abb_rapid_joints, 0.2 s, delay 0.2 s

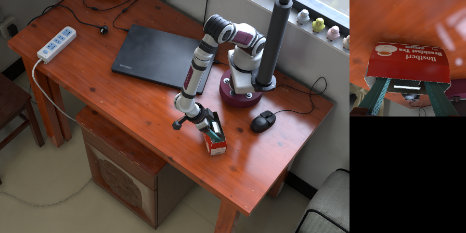R joints -40 37 121 -143 -58 32, 140 206 54, -49 -5 -87, 10 -100 0, 60. Camera 439 1231 1744, -8 -54 -84, -99 11 2
MoveAbsJ [-39.9,36.9,120.6,-142.8,-58.2,31.8], vmax, fine, tool0;
g_MoveTo 59.9;

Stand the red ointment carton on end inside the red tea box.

MoveAbsJ [-39.7,35.0,120.3,-142.9,-60.6,33.5], vmax, fine, tool0;
